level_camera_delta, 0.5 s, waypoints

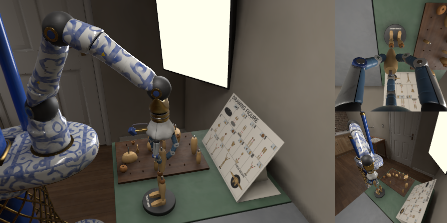R -32 578 721, 0 100 0, 30 0 95, 27, tips 0 -21 146, 18 10 146, -19 11 146. Base. Camera 828, -1 49 87, 100 2 0

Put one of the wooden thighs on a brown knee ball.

R500513500500500500485t500510496i486492493m513492494 B500500500
